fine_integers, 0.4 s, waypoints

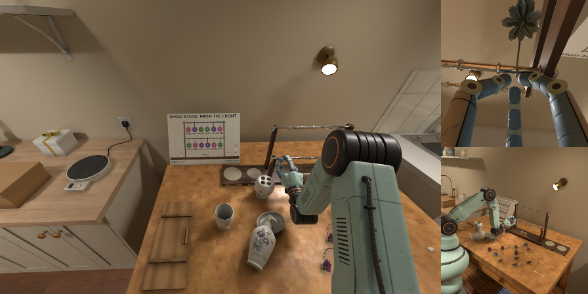R 612 -118 168, 98 -3 18, -5 90 42, 12, tips 0 -14 146, 13 8 147, -12 7 147. Base. Camera 55 207 684, 79 -3 -61, -4 -100 0
61236,-11820,16789,3293,13538,3453,1228,0,-1369,14648,1301,787,14669,-1157,701,14653,0,0,0

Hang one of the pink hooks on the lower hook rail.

59738,-11757,16799,3291,13539,3455,1742,0,-1836,14645,1603,855,14670,-1523,937,14657,12,-5,0
